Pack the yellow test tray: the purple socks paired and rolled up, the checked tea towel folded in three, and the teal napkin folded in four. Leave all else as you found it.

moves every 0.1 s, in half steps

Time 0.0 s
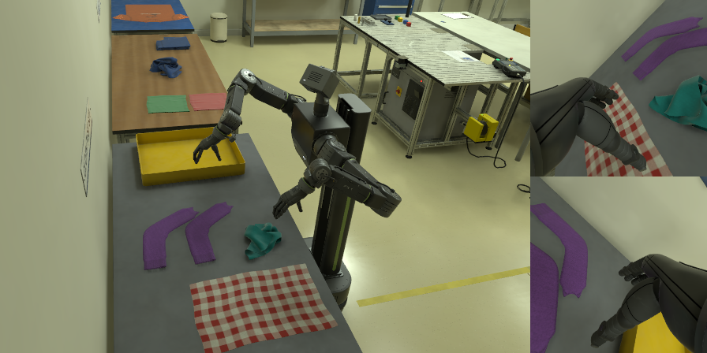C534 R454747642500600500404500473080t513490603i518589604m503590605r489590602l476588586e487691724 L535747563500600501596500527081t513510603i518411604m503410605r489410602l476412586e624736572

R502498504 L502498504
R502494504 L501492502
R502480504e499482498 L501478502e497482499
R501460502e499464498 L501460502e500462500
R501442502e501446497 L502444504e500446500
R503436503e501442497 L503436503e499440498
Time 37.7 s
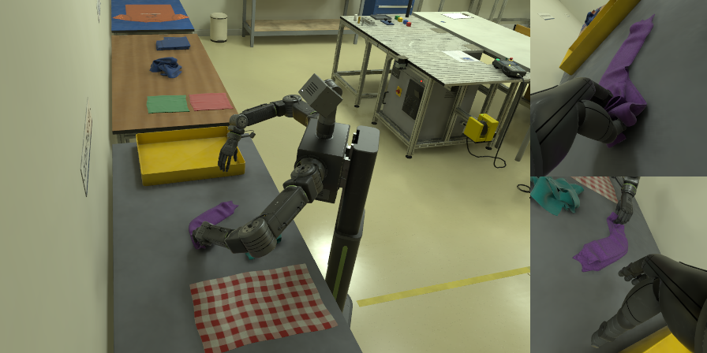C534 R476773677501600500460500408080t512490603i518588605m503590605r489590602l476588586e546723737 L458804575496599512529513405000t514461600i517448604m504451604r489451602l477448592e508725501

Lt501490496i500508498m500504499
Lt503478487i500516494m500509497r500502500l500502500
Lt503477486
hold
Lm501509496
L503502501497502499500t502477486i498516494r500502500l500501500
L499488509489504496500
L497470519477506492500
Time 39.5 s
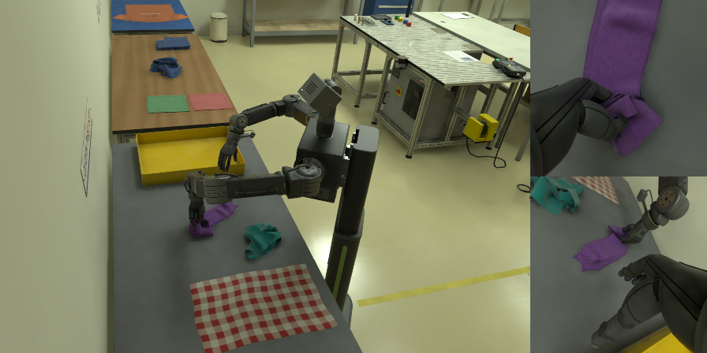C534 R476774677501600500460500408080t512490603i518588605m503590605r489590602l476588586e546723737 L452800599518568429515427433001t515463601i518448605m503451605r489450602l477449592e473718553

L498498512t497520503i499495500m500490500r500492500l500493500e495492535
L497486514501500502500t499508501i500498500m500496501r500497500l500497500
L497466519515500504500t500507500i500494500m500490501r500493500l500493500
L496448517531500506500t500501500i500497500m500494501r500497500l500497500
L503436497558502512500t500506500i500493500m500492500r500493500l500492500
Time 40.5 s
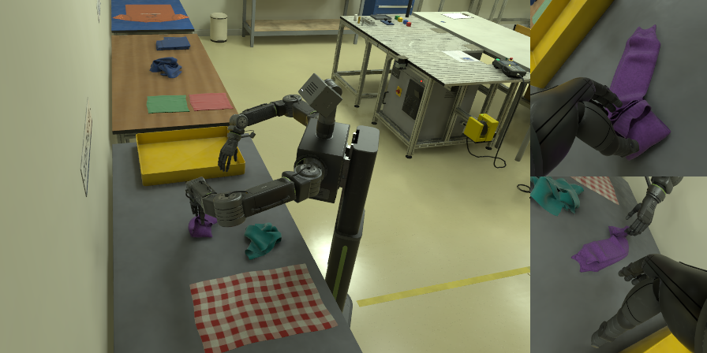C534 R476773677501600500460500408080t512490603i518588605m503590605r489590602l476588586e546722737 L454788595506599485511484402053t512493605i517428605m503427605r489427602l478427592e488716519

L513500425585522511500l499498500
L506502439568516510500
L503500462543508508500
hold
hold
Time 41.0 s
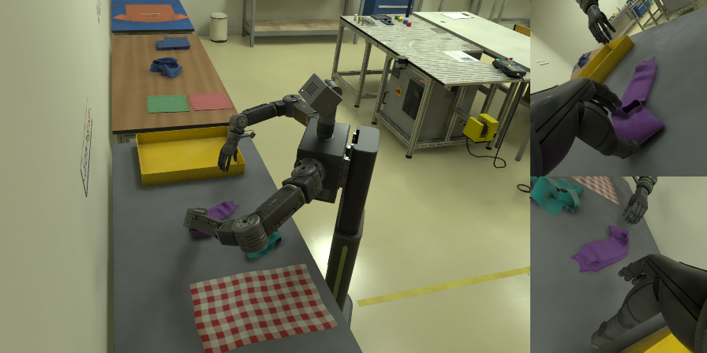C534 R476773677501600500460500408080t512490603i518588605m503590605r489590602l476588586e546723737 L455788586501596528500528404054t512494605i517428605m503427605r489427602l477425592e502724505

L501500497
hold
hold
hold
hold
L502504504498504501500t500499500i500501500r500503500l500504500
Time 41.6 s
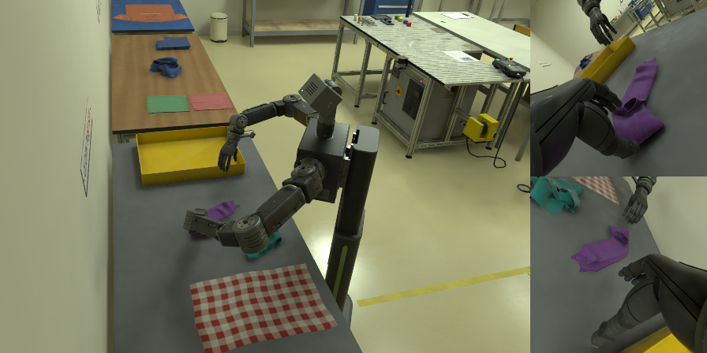C534 R476773677501600500460500408080t512490603i518588605m503590605r489590602l476588586e546723737 L455788586501596529500529404054t512494605i517428605m503427605r489427602l477425592e503725505

L499516509496508502500t501489500i500506500m500503500
L499532518494514501500t500498500i500502500m500502500r500502500l500500499
L497550528490520502500t500496500i500505500m500505500r500505500l500503500
L496556530488522503500t500499500m500505500
L497552528490520502500t501488499i500506500m500503500
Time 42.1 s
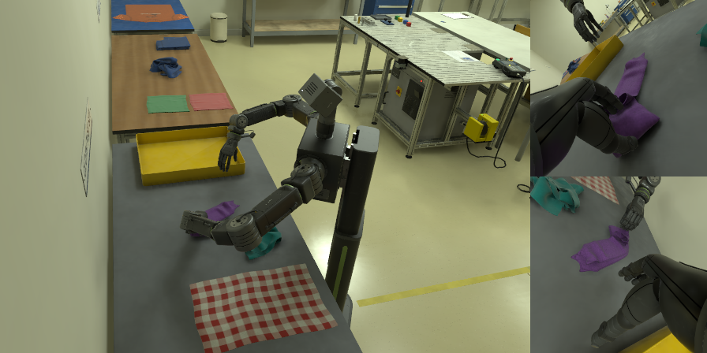C534 R476773677501600500460500408080t512490603i518588605m503590605r489590602l476588586e546723737 L454796590503597524489524404042t513488605i517434605m503433606r489433602l477431592e497728510

L500538520492514501500t500499500i500501500m500502500
L501526513
L502516506t499504500
L502514504
L503512503
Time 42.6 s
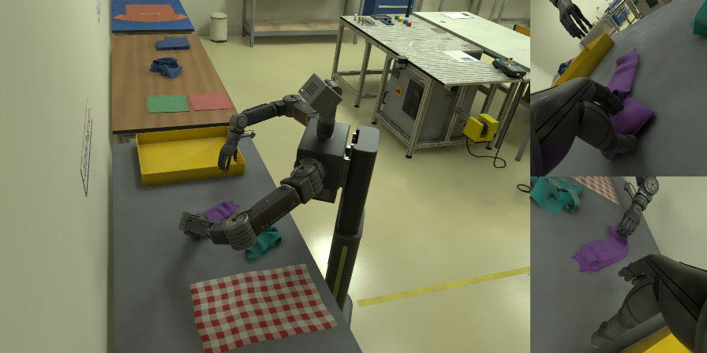C534 R476773677501600500460500408080t512490603i518588605m503590605r489590602l476588586e546723737 L454801592504598521484521404040t512487604i517435605m503434606r489434602l477432592e494731514

L503512503
L503512503t500497500i500501500m500501500r500505500l500504500
L502512504t501486498i500507499m500504499r500506500l500507500
L502510506t500496500i500505500m500505500r500504500l500503500
Lt501491498i500505499m500504499r500504500l500504500
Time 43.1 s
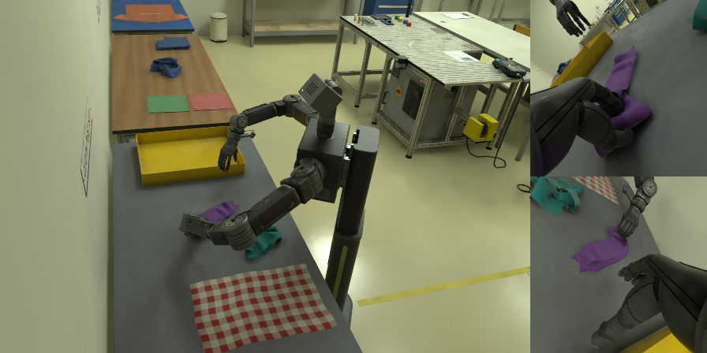C534 R476773677501600500460500408080t512490603i518588605m503590605r489590602l476588586e546723737 L454803593504598521484521404028t513479604i517439605m504438605r489439602l477437592e494732515

L502504504t502480494i500512498m500507499r500505500l500505500
L502504504t504468487i500518495m500510497
L502504504i500517495m500510497r500504500l500504500
L503506503t502481491i499515495m500510498r500505500l500504500
L503506503i499516495r500505500l500504500
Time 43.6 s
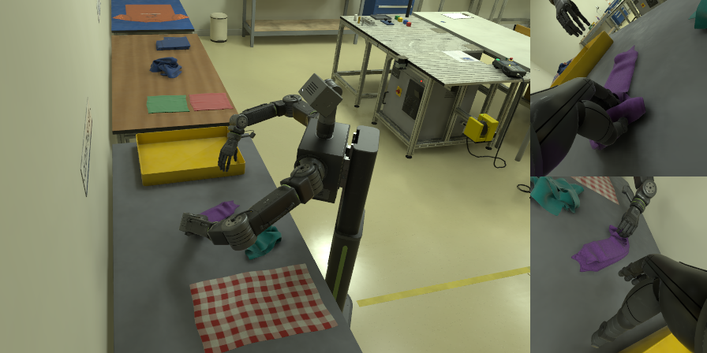C534 R476773677501600500460500408080t512490603i518588605m503590605r489590602l476588586e546723737 L454803594503598521484521404005t514463600i517445604m503444604r489445602l477444592e493733516

L503506503t502482490i499517494m500509498r500505500l500504500
L502508504t502480489i500518494m501510497r500505500l500504500
L502508504
Li500519493m501510497l500502500
L503508503t502479488m500510497r501504499l500502500
L503508503t502478488i498519493
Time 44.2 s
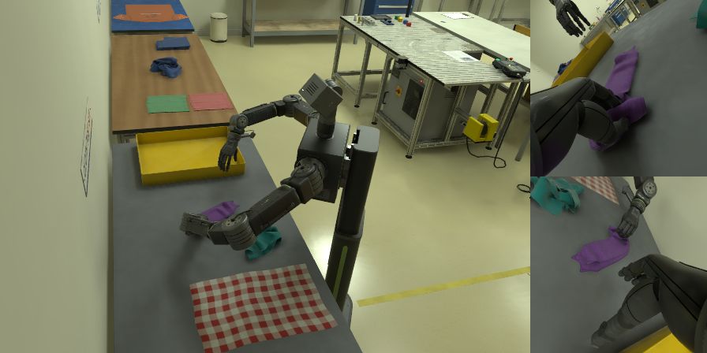C534 R476773677501600500460500408080t512490603i518588605m503590605r489590602l476588586e546723737 L454803594503598521484522404004t515463601i519447605m504446604r489448603l476449592e493733516

L503508503m500510497
L503508503
Lt502477487i499520492m500510496r500504500l500501500
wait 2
Lm501510497
Lr501507497l500501500
L502500506491500499500
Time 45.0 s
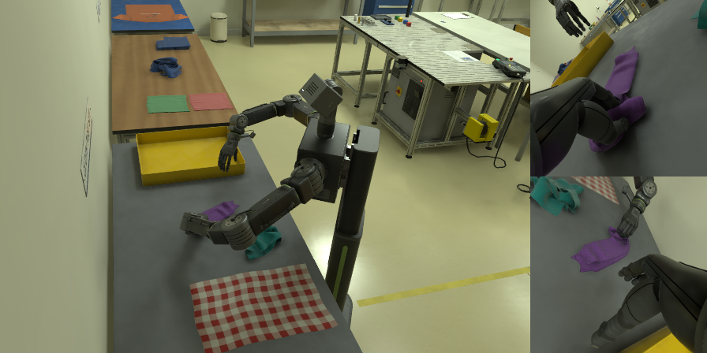C534 R476773677501600500460500408080t512490603i518588605m503590605r489590602l476588586e546723737 L454803595503598521484522404004t515463601i518447605m503447605r489451603l476451592e493733516

L504484515477500503500m501510496
L508464534455500506500
L513442555430500510500t502476486i499521492m501510496
L515438576410500515500l501501500
Re497498499 L515450591397500518500t502475486m500510496e402396677
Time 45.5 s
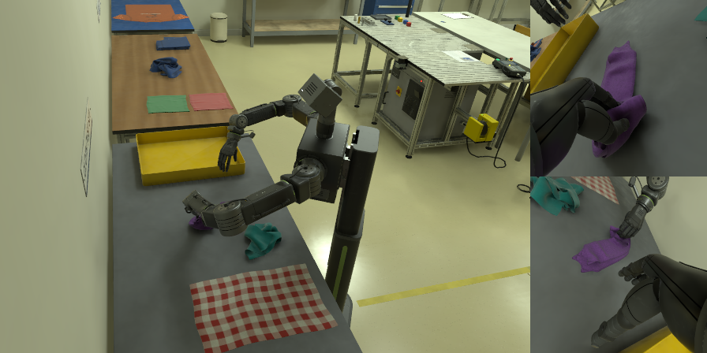C534 R476773677501600500460500408080t512490603i518588605m503590605r489590602l476588586e546723737 L456797601500599490482490402004t515464601i515448605m504449604r490454601l477452592e484722525

L515478600396498521500t503474485e412418725
L513508601403498522500
L514530592419498520500t502479490i502517494m500508498r500501500l500501500
L515540574439500515500t500484493i503514495m500506498
L513536551458500509500t500486494i502512496m501505499r500499500l499500500
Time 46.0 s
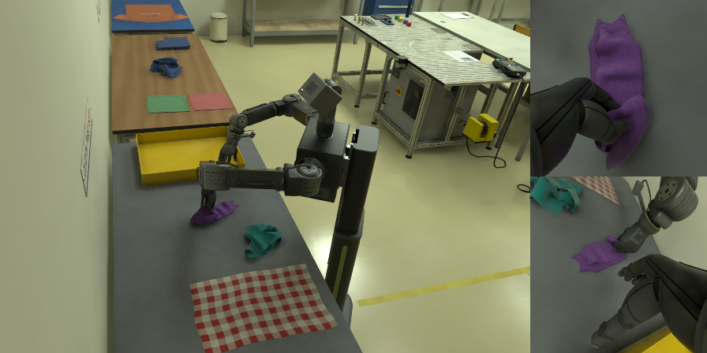C534 R476774678501600500460500408080t512490603i518588605m503590605r489590602l476588586e546722737 L458797618490574434488433427004t515466603i516449605m503450605r490455601l477453592e472714566

L510524528t499494498i501506498m501501499r500496500l499496500
L507510517t497506501i500499499m500496500r500491501l500495499
L506496513496502502500t497514501i501492500m500491500r500487501l500491500
L504478515506502499500t497510501i501496500m500495500r500494500
L506456519521500498500t498513500i501492500m500491500r500493500l500491500
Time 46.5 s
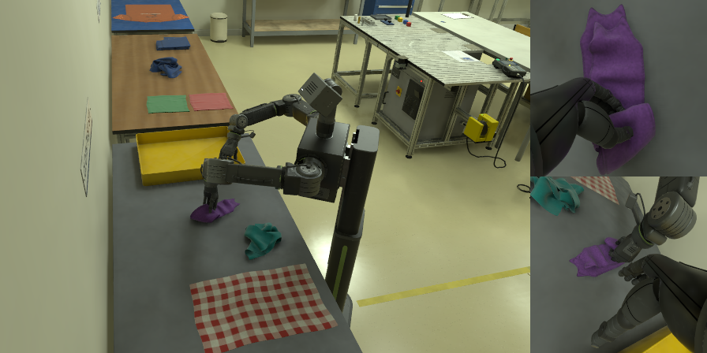C534 R476773677501600500460500408080t512490603i518588605m503590605r489590602l476588586e546722737 L459799622488567427489426434021t513477604i518443605m503444605r490443602l477444592e473716576

L503440507543502493500t499505500i500497500m500495500r500497500
Re497500499 L498432486569502488500t500507500i500492500m500492500r500492500l500490500e498476359
L494440457587508480500t500510500i500489500m500490500r500489500l500487500e510498311
L491456434600516474500t500511500i500488500m500489500r500488500l500488500
L488472420603522471500
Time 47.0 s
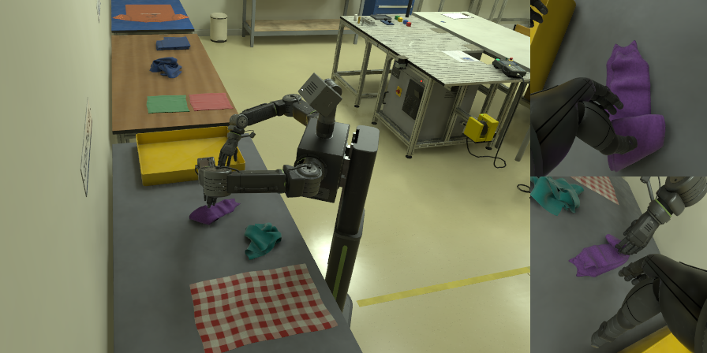C534 R476773677501600499460500408080t512490603i518588605m503590605r489590602l476588586e546722737 L459789621494593463480462410047t512490604i518431605m503431605r490431602l476427592e474713550

L484486411602526469500i500497500
L483496414593526473500
L484502428576522480500
L489502448555514487500
hold
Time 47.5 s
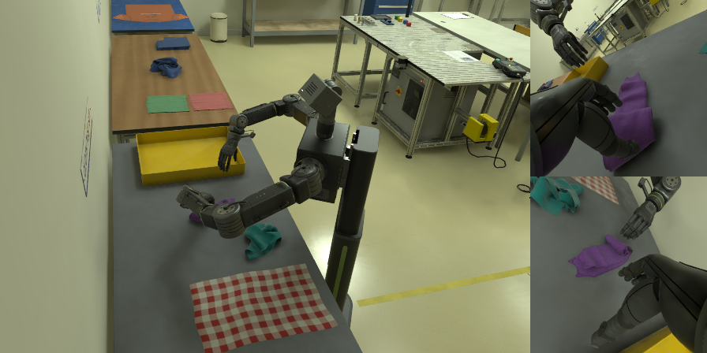C534 R476773677501600500460500408080t512490603i518588605m503590605r489590602l476588586e546722737 L457788608510597520463523410054t512494604i518428605m503427605r490427602l477425592e486730524

hold
hold
hold
hold
L502502499500502500500
L500510504500506500500
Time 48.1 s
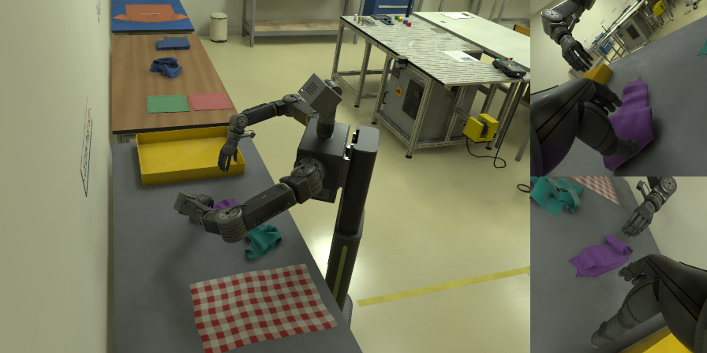C534 R476773677501600500460500408080t512490603i518588605m503590605r489590602l476588586e546722737 L456788607512596526462529412054t512494604i518428605m503427605r490427602l477425592e487732523

L496524511500512500500
L492538517500520500500
L488550523500528500500
L487556525500532500500
L488556527500534500500
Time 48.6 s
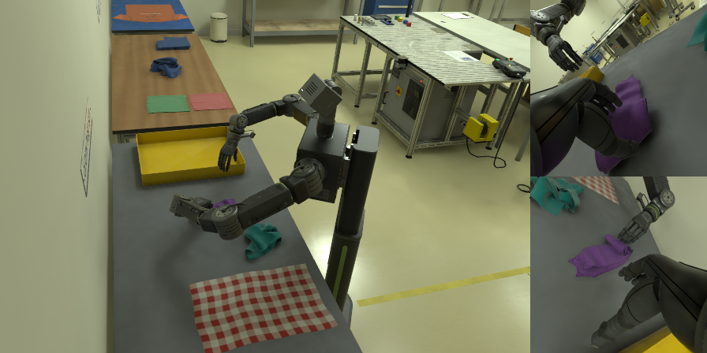C534 R476773677501600500460500408080t512490603i518588605m503590605r489590602l476588586e546722737 L454795610516596525450529418054t512494604i518428605m503427605r490427602l477425592e483737533

L491552524501530502500
L493542520501524502500
L497530512
L501522506
L503518503500502500500m500500501
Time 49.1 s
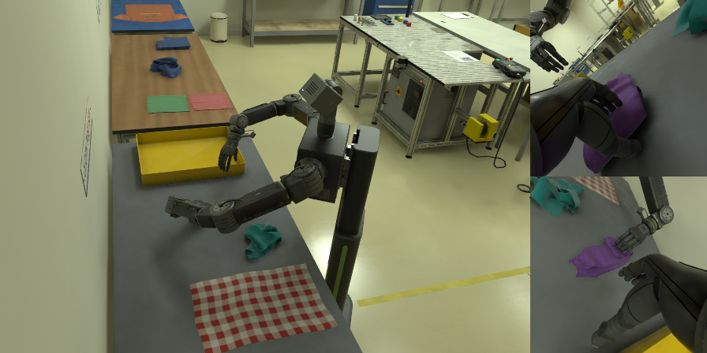C534 R476773677500600500460500408080t512490603i518588605m503590605r489590602l476588586e546722737 L453802613518596522438529427054t515494604i518428605m503427605r490427602l477425592e480741544

L503514501t497500501
L503510501
L503508501t497498501i500503500m500503500r500503500l500502500
Lt497494500m500501500r500506500l500506500
Lt498486499i500507500m500503499
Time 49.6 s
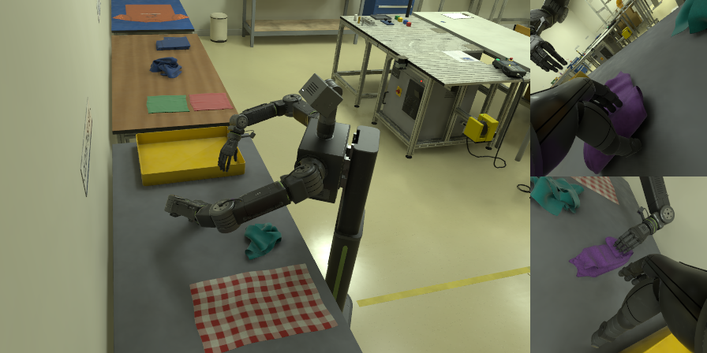C534 R476773677501600500460500408080t512490603i518588605m503590605r489590602l476588586e546722737 L453802613518596521438528427052t515493604i518429605m503428605r490429602l477429592e480741544

L505508502t499474496i499512499m500506499
L506504504t500472494i499514498m500508499r500504500l500502500
L505500502t502469488i499520496m500513498r500507500l500506500
L507502501t502481492m500512498r500509500l500508500
L507506501t501492497i500513497m500509499r500508500l500508500
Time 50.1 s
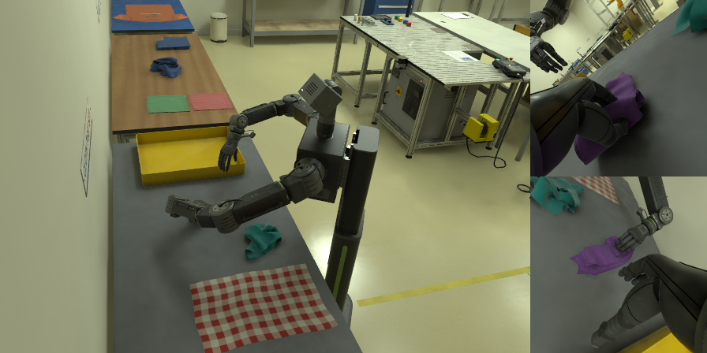C534 R476773677500600500460500408080t512490603i518588605m503590605r489590602l476588586e546722737 L453802614519596522438529427012t514463599i517439605m503438604r490438602l477437592e480741544

Lt500497500i500511498m500506500r500506500l500506500
L505508502t500498500r500506500l500504500
Lt500495499i500511498m500505499l500503500
L505508502t501485493i500515496m500508498r500505499
Lt502480491i500517495m501508498l500502500
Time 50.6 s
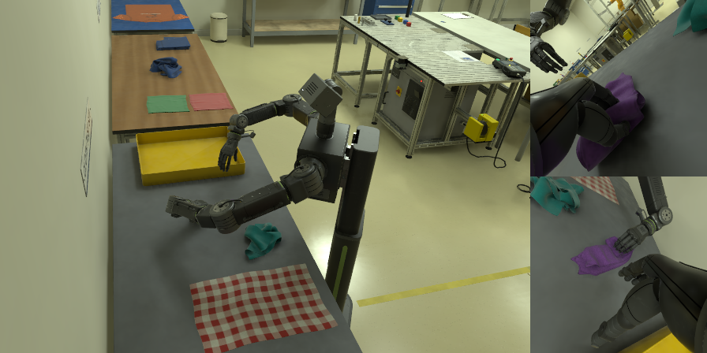C534 R476773677501600500460500408080t512490603i518588605m503590605r489590602l476588586e546722737 L454802615519595523438530427012t514467601i517442605m503442604r490443603l476443592e480742545

L505508502t502478489i500518495m501509498
Lt502478489i500519494
Lt502478488i500520493m500510497r500505500l501502500
L506508499i499521493
L507508501i499521493
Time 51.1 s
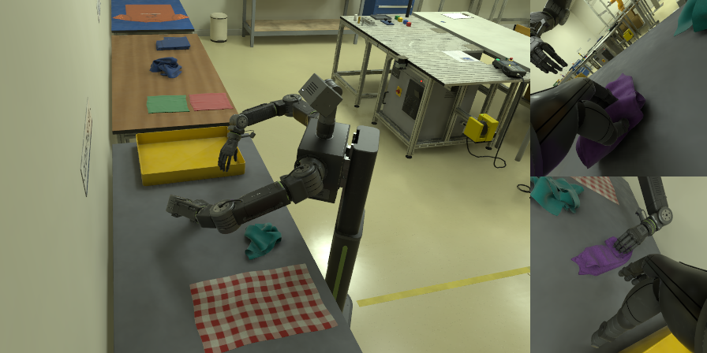C534 R476773677501600500460500408080t512490603i518588605m503590605r489590602l476588586e546722737 L454802616519595523438530427009t515464601i517442605m503443604r489444603l477446592e480742545

Lt502478488l500502500
L505508502m501510497r500504499
Li500521493
Lr500504499
L504508500i500522493
hold
Lt502477487m500510497r501504499l500501500
Li501522492
Lt503476487r500504499l500502500
hold
